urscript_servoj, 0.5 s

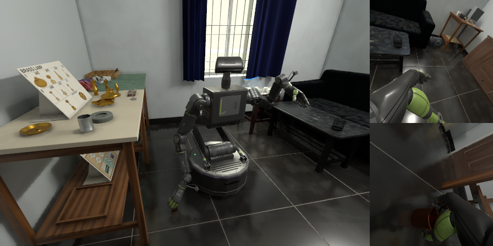R joints -11 24 -23 53 -41 -42 88, 208 -455 52, -24 -34 -91, 82 -58 0, 51, tips 15 14 124, 21 80 126, 4 79 126, -13 78 122, -28 74 109. L joints -40 55 103 141 83 -105 112, 251 462 763, 75 -32 -57, -17 -94 30, 96, tips 15 12 123, 21 -106 124, 4 -106 125, -13 -107 122, -28 -104 102. Torso joints 15. Base. Camera 1092 -636 1142, -87 27 -42, 30 95 -1
servoj([-0.1901, 0.4154, -0.3984, 0.9194, -0.7151, -0.7414, 1.5310]) # right
rq_move(120) # right
set_thumb([0.015, 0.014, 0.124]) # right
set_index([0.021, 0.080, 0.126]) # right
set_middle([0.004, 0.079, 0.126]) # right
set_ring([-0.013, 0.078, 0.122]) # right
set_little([-0.028, 0.074, 0.109]) # right
servoj([-0.7001, 0.9681, 1.7944, 2.4642, 1.4482, -1.8336, 1.9481]) # left
rq_move(0) # left
set_thumb([0.015, 0.012, 0.123]) # left
set_index([0.021, -0.106, 0.124]) # left
set_middle([0.004, -0.106, 0.125]) # left
set_ring([-0.013, -0.107, 0.122]) # left
set_little([-0.028, -0.104, 0.102]) # left
set_torso([0.015])
set_base([0.000, 0.000, 0.0000])

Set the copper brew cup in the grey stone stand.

rq_move(166) # right
set_thumb([0.016, 0.035, 0.121]) # right
set_index([0.020, 0.070, 0.125]) # right
set_middle([0.004, 0.073, 0.124]) # right
set_ring([-0.013, 0.074, 0.122]) # right
set_little([-0.028, 0.076, 0.109]) # right
set_base([0.000, 0.000, 0.0001])
